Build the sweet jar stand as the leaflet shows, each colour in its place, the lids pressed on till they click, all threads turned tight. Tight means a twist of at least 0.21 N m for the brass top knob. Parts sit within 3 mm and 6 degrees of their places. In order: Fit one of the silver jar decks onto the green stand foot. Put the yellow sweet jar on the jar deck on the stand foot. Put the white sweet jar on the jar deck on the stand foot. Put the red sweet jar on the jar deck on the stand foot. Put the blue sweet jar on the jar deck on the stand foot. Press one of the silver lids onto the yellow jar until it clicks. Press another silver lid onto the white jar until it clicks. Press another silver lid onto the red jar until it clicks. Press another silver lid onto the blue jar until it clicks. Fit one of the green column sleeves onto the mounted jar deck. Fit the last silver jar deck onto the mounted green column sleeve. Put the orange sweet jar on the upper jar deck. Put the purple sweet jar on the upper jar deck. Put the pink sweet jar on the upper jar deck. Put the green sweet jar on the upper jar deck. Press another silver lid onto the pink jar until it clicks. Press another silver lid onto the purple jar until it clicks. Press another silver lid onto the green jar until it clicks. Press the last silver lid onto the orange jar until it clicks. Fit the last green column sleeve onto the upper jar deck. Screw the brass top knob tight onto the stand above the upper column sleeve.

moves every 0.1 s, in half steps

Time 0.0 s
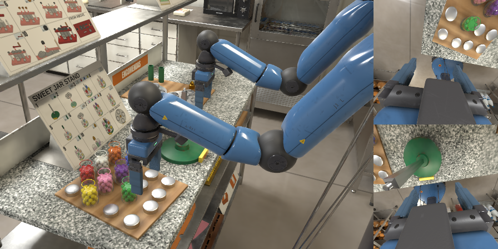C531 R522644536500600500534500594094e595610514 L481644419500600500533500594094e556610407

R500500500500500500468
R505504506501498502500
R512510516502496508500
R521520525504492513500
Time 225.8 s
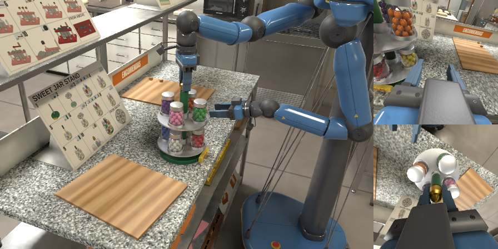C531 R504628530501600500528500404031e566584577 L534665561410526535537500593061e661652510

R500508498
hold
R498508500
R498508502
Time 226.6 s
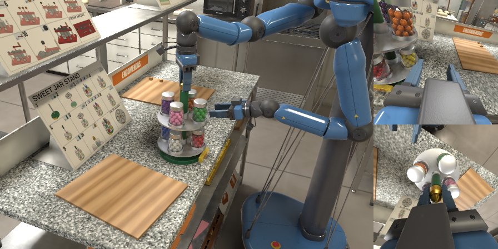C531 R504628530501600500528500404031e566584577 L534665561410526535537500593061e661652510

R504506501
hold
R504508499
hold
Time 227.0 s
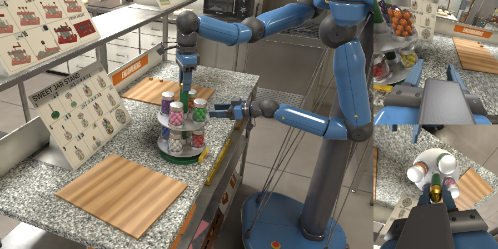C531 R504628530501600500528500404031e566584577 L534665561410526535537500593061e661652510

R506508499
R503508497
R501508496
hold
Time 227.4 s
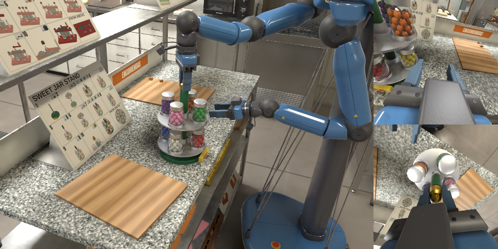C531 R504628530501600500528500404031e566583577 L534665561410526536537500593061e661652510

R502506498
R499508496
R497508497
R498508498
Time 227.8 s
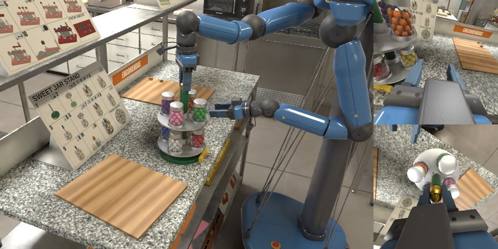C531 R504628530501600501528500404031e566582577 L534665561410526535537500593061e661652510

R496508499
R496508501
hold
R495508503
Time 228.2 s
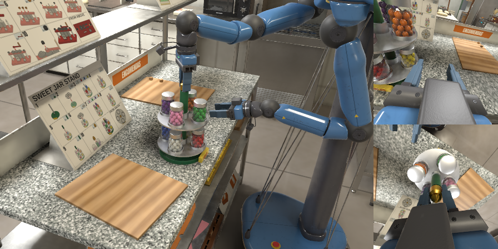C531 R504628530501600501528500404031e566582577 L534665561410526535537500593061e661652510

R497508505
hold
R497508507
R500508508
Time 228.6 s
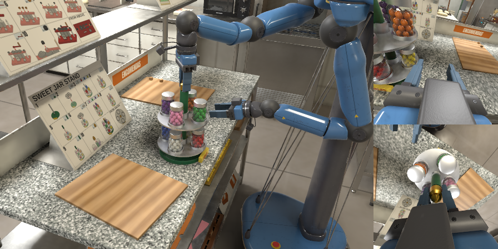C531 R504628530501600500529500404031e566584577 L534665560410526535537500593061e661652510

R502508508
hold
R504506509
R506508509
